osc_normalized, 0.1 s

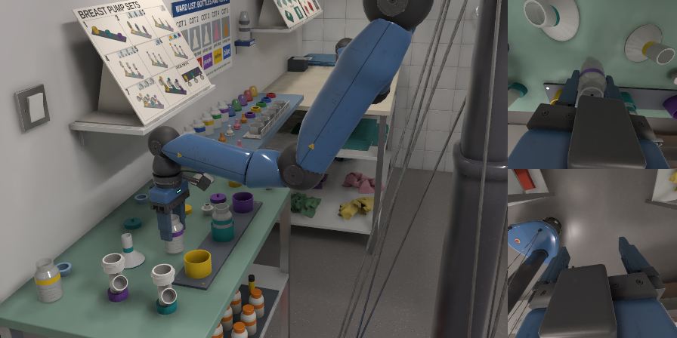R 276 -690 956, 0 0 -100, 0 -100 0, 94. L 561 167 882, 0 0 -100, -13 -99 0, 47. Base. Camera 44 1126 1485, 28 -88 -39, -95 -30 -2

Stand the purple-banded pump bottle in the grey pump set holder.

[0.000, 0.000, 0.000, 0.000, 0.000, 0.000, -1.00, -0.011, -0.092, 0.067, 0.000, 0.000, 0.000, 0.12, 0.000, 0.000, 0.000]
